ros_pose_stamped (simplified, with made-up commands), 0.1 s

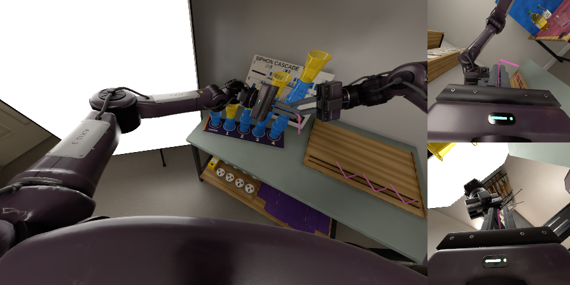R 506 -225 1092, -5 94 -34, -47 -33 -82, 20. L 462 -208 1115, -50 -87 7, -45 19 -87, 3. Base. Camera 128 4 1419, 56 5 -83, 9 -100 0
right_pose: {position: {x: 0.5055, y: -0.2248, z: 1.0923}, orientation: {x: -0.799, y: 0.184, z: 0.160, w: 0.550}}
right_gripper: {position: 0.0203}
left_pose: {position: {x: 0.4620, y: -0.2081, z: 1.1150}, orientation: {x: -0.004, y: -0.683, z: 0.636, w: 0.359}}
left_gripper: {position: 0.0034}
base: {forward: 0.0000, left: 0.0000, turn_left: 0.000}

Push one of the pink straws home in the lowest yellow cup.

right_pose: {position: {x: 0.5053, y: -0.2286, z: 1.0943}, orientation: {x: -0.799, y: 0.184, z: 0.160, w: 0.550}}
left_pose: {position: {x: 0.4666, y: -0.2031, z: 1.1119}, orientation: {x: 0.011, y: -0.680, z: 0.640, w: 0.357}}
left_gripper: {position: 0.0005}
base: {forward: 0.0000, left: 0.0001, turn_left: 0.000}
